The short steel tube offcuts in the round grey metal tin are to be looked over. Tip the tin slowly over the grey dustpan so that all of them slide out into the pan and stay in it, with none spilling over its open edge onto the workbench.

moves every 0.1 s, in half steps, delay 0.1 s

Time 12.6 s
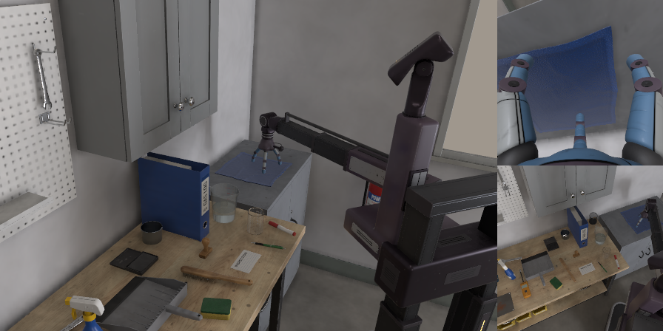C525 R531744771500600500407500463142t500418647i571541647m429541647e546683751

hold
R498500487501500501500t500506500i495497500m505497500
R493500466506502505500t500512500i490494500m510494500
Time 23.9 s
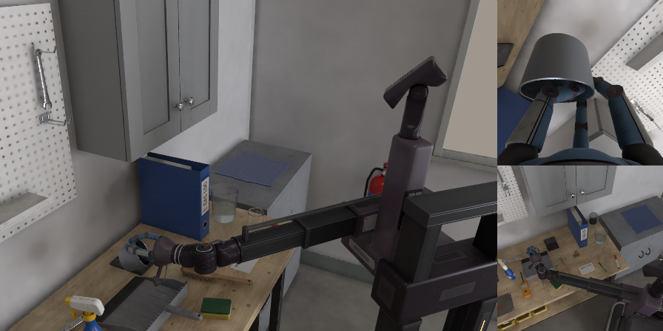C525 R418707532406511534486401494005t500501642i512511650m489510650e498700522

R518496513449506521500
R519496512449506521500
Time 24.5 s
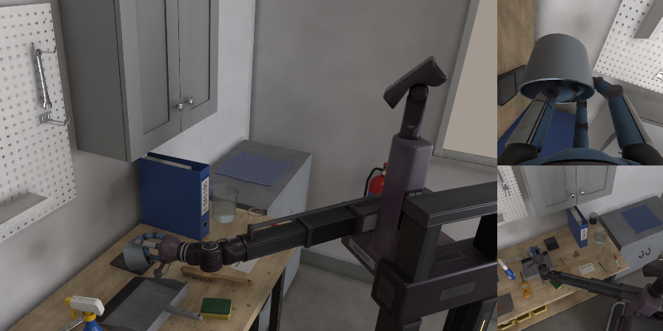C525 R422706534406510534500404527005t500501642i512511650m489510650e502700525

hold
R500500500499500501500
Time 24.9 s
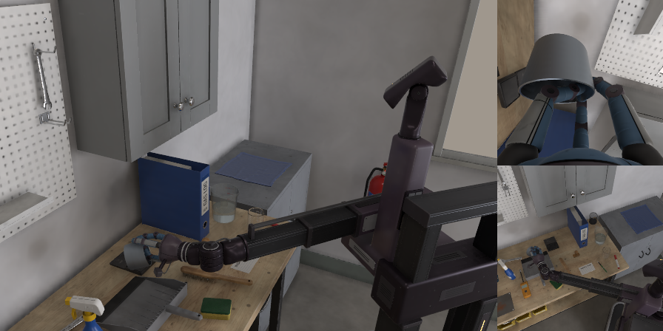C525 R422706534406510534500404529005t500501642i512511650m489510650e502700525

hold
R501508501e500508500
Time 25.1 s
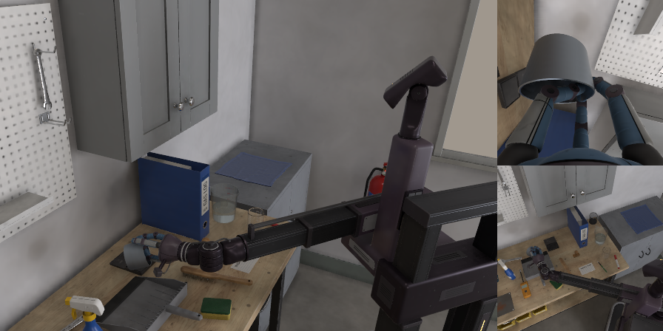C525 R422706534406510534500404529005t500501642i512511650m489510650e502700525

R501520501e500522500
R500538500e500540500
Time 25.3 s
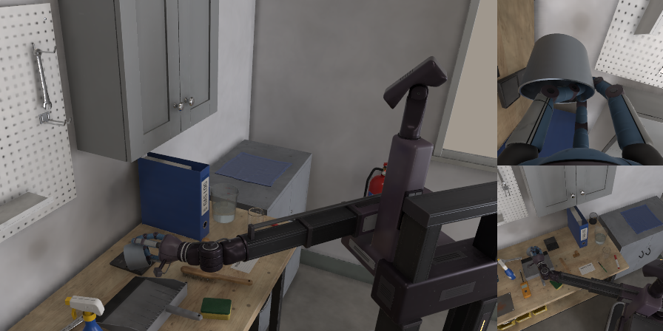C525 R422707534406510534501404529005t500501642i512511650m489510650e502701525

R500556500e500550500
R500570500e499558499
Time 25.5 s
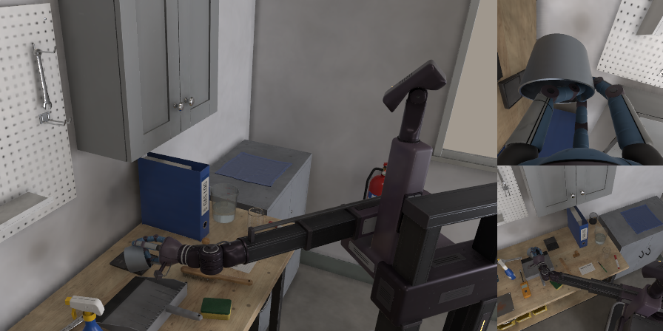C525 R422711534406509534501404529005t500501642i512511650m489510650e502705525

R500572500e500560500
R500570500e500560500
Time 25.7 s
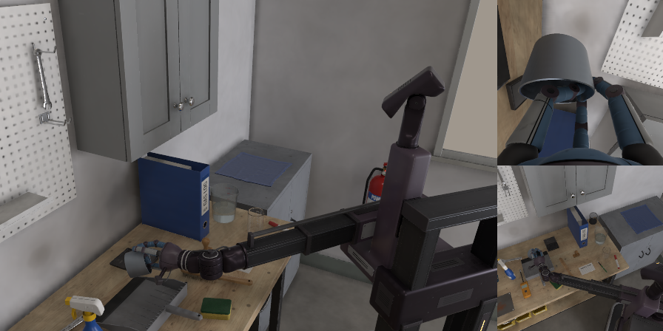C525 R422717534406511534499404529005t500501642i512511650m489510650e502710525

R500566500e500560500
R500568500e500560500
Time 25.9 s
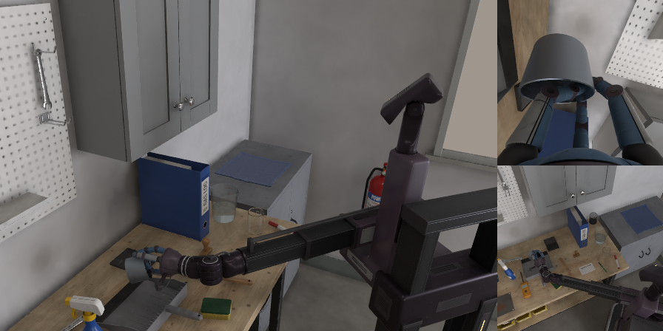C525 R422722534406511534499404529005t500501642i512511650m489510650e502715525

R501566501e500560500
R501564501e500560500
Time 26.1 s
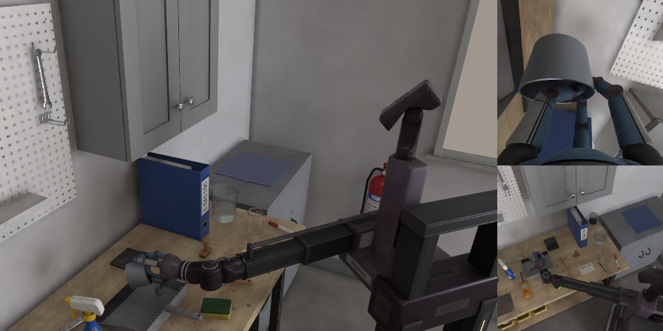C525 R422728534406511534499404529005t500501642i512511650m489510650e502720525

R501560501e500560500
R500550500e500558500
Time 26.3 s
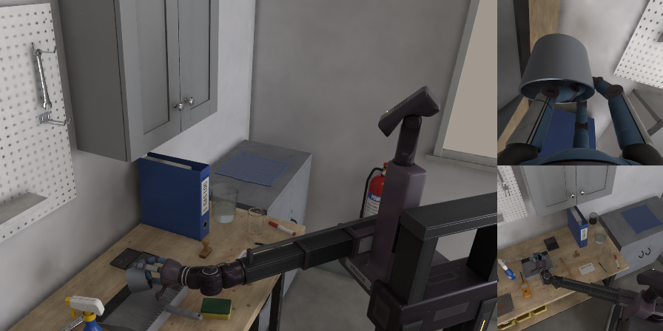C525 R422732534406511534499404529005t500501642i512511650m489510650e502725525

R500534500e500542500
Re500522500
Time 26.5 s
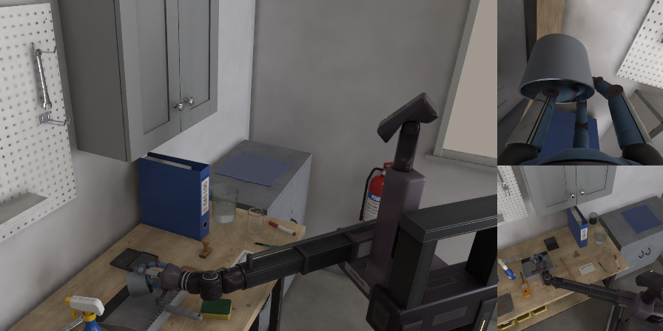C525 R422736534406509534501404529005t500501642i512511650m489510650e502730525

hold
hold
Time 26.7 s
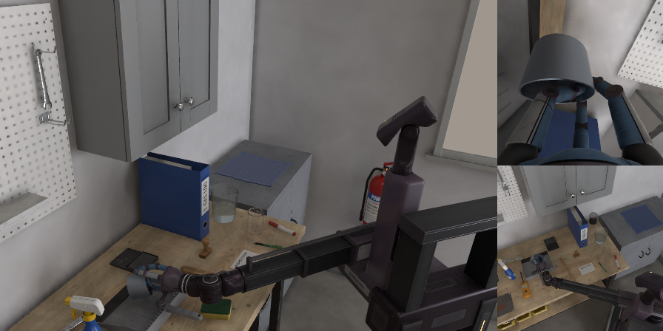C525 R422736534406509534501404529005t500501642i512511650m489510650e502730525

hold
hold
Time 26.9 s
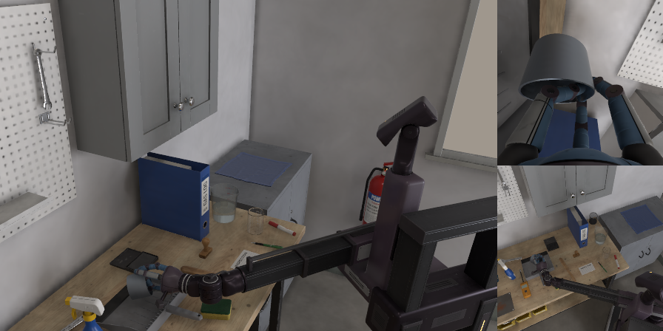C525 R422736534406509534501404529005t500501642i512511650m489510650e502730525

R501500501494500500500
R504498501490502502500
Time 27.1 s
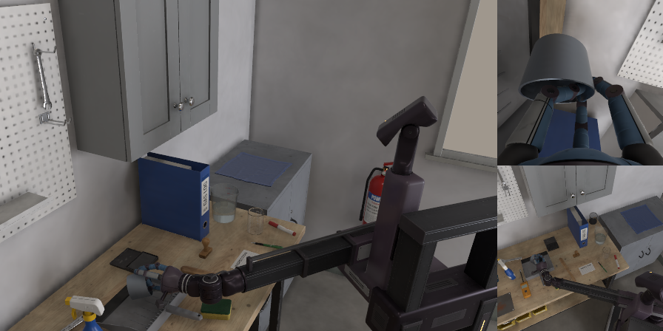C525 R422736534406509534501404529005t500501642i512511650m489510650e502730525

R507498504483502506500
R509496505478502510500
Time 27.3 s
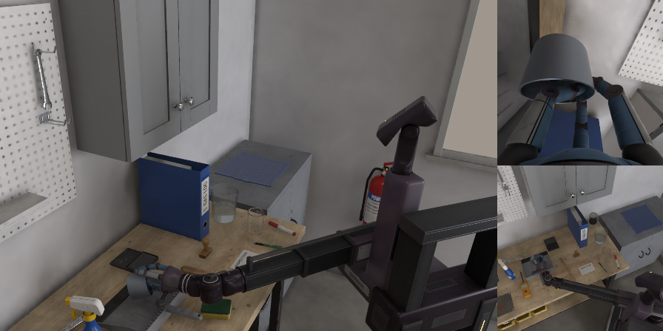C525 R422736534406510534502406533005t500501642i512511650m489510650e502730525

R507498507474502511500
R506500508469502510500
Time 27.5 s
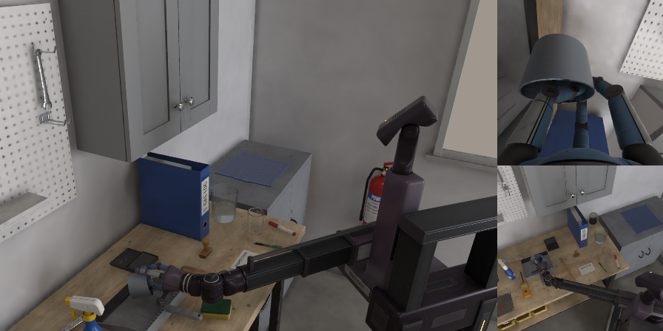C525 R423736535406509534505408539005t500501642i512511650m489510650e503730526

R506500508467504510500
R509502508467504510500
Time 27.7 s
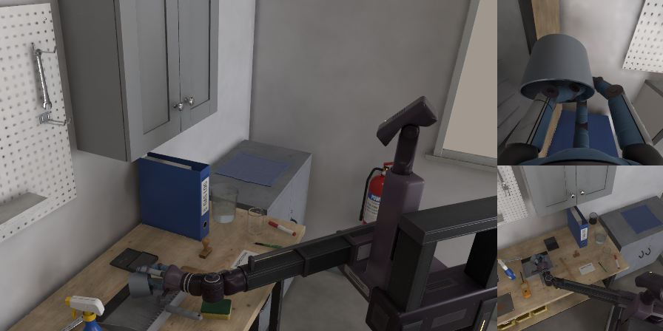C525 R423736535406509533508412547005t500501642i512511650m489510650e503730526

R509504508465504509500
R509508508466504507500
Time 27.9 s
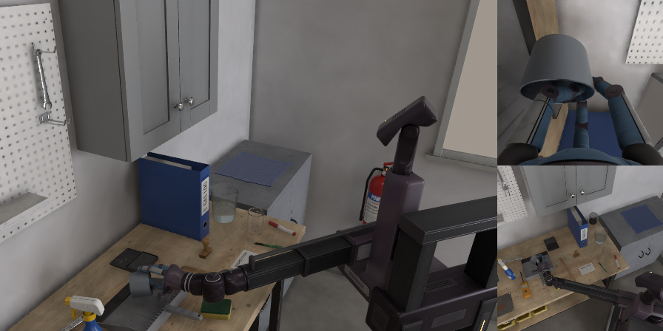C525 R424736536406510534511417555005t500501642i512511650m489510650e504730527

R506512508462504506500
R506516508461504505500
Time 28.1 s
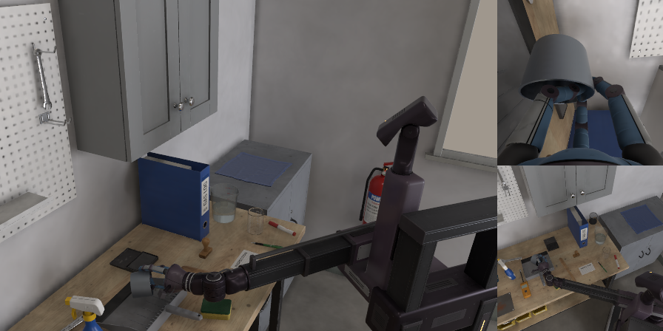C525 R425737537407511534513423563005t500501642i512511650m489510650e505730527

R506520508455506505500
R508520510455508505500
